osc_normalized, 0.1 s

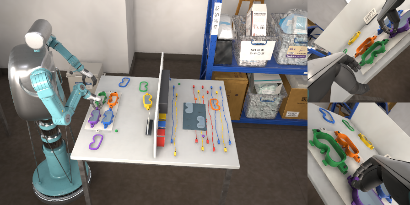R 361 19 43, 1 2 -100, 99 -12 0, 11, tips 15 32 124, 22 57 126, 4 59 126. L 346 267 93, 0 1 -100, -92 39 0, 52, tips 15 -13 124, 21 -80 125, 4 -81 125. Base. Camera 195 -1877 1483, 24 76 -60, 95 -30 1

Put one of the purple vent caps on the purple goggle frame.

[0.000, -0.001, -0.004, 0.000, 0.000, 0.000, 1.00, 0.000, 0.000, 0.000, 0.000, 0.000, 0.000, 0.000, 0.000, 0.000, 0.000, 0.000, 0.000, 0.000, 0.000, 0.000, -0.09, 0.000, 0.000, 0.000, 0.000, 0.000, 0.000, 0.000, 0.000, 0.000, 0.000, 0.000, 0.000]
